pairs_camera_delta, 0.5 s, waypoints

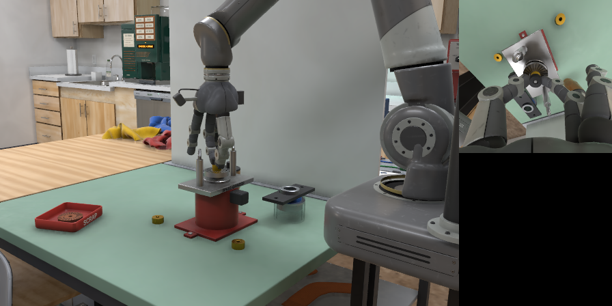R -30 9 1091, -1 98 22, -37 -21 90, 18, tips 0 -22 175, 30 103 173, 0 20 178, -30 100 174. Camera 415, 1 -98 -22

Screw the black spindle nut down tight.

position x=+2 y=+0 z=-1 rotation rx=-0.3 ry=+29.5 rz=+6.8 grip=+9 thumb thumb_x=+0 thumb_y=-5 thumb_z=+0 index index_x=+0 index_y=+3 index_z=-2 middle middle_x=+0 middle_y=+5 middle_z=+0 ring ring_x=+0 ring_y=+2 ring_z=-1
